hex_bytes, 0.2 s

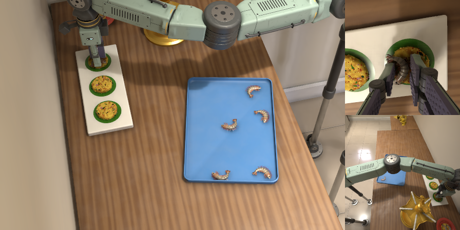R -268 1239 1123, 0 100 0, -5 0 100, 21. Base. Camera 2106, -3 81 59, 100 4 0

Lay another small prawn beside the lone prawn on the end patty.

7F77FC795800800800D2A800800800
